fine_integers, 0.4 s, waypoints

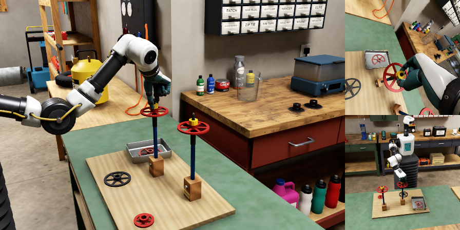R 655 -240 301, 0 0 -100, 81 58 0, 12, tips 14 28 124, 15 66 125, 7 44 68, -10 40 60, -21 40 54. Base. Camera 129 -1136 650, 52 78 -35, 83 -56 -1
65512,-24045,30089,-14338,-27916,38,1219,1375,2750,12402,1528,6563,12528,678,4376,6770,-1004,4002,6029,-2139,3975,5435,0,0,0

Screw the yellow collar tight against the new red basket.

65507,-24004,30148,-24152,-19984,144,0,1788,4366,12007,1784,4965,12051,680,4380,6368,-1004,4102,5729,-2147,4091,5168,-12,15,1
